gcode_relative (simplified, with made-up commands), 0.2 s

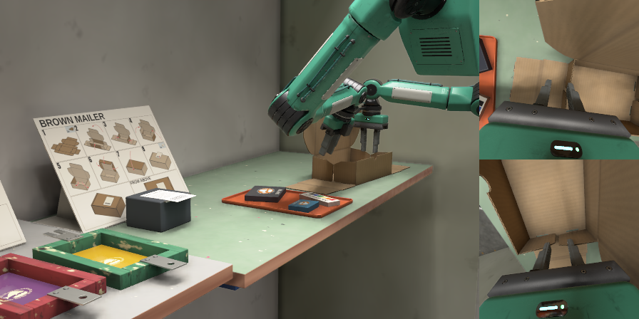R 591 -273 83, 2 0 -100, 98 22 2, 34. L 540 -7 108, 40 9 -91, 21 -98 0, 32. Base. Camera -835 1398 418, 78 -60 -17, -61 -79 0

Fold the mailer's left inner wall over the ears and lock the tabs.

T1 G91 G1 X0.0 Y0.0 Z0.0 A0.0 B0.0 C0.0 S34.6
T2 G91 G1 X-14.6 Y39.9 Z-2.0 A-1.8 B8.1 C-0.1 S25.7
